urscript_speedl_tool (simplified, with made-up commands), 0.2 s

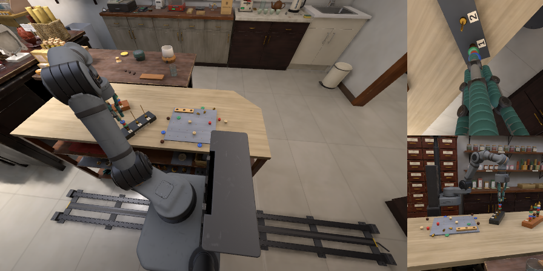R -449 520 504, 0 100 1, 96 1 -27, 20. Camera 661, 0 81 59, 100 0 0

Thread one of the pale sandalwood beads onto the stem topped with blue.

speedl(in_tool([-0.001, 0.000, 0.062, 0.00, 0.00, 0.00]), a=5)
rq_move(234)
